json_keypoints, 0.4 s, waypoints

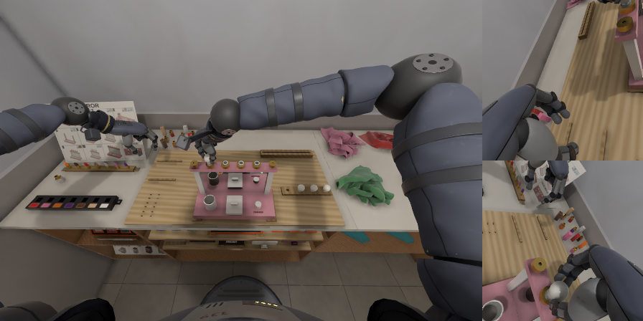R 492 108 1070, 0 0 -100, 75 66 0, 22, tips 14 29 124, 23 65 125, 6 65 125, -10 43 56, -22 41 51. L 563 357 1034, 1 0 -100, -64 77 0, 35, tips 16 -22 124, 23 -72 125, 6 -72 125, -10 -40 66, -21 -39 59. Base. Head 0 48. Camera 128 0 1455, 67 0 -74, 0 -100 0
{"right": {"points": [491.9, 108.1, 1189.7, 476.0, 94.0, 1069.8, 507.3, 121.3, 1069.6], "thumb": [14.3, 28.5, 124.2], "index": [23.4, 65.2, 124.6], "middle": [6.1, 65.0, 125.0], "ring": [-10.3, 43.1, 55.6], "little": [-21.8, 41.5, 50.8]}, "left": {"points": [562.1, 356.4, 1154.4, 545.2, 377.8, 1034.3, 580.6, 335.3, 1034.5], "thumb": [15.6, -21.8, 124.1], "index": [23.5, -72.2, 125.4], "middle": [6.1, -71.9, 125.2], "ring": [-9.6, -40.3, 65.7], "little": [-21.1, -39.0, 59.4]}, "base": [0.0, 0.0, 0.000], "head": [0.001, 0.837]}

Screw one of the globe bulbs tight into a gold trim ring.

{"right": {"points": [494.2, 109.6, 1189.3, 480.5, 112.0, 1069.4, 507.0, 108.1, 1069.3], "thumb": [17.0, 43.5, 119.6], "index": [22.3, 59.6, 123.3], "middle": [6.0, 58.1, 122.5], "ring": [-10.5, 43.5, 55.4], "little": [-21.4, 41.4, 50.8]}, "left": {"points": [562.6, 356.9, 1153.9, 545.7, 378.2, 1033.8, 581.0, 335.8, 1034.0], "thumb": [15.5, -22.2, 124.1], "index": [23.4, -72.2, 125.3], "middle": [6.1, -71.2, 125.2], "ring": [-9.7, -40.2, 65.1], "little": [-21.4, -39.5, 59.0]}}
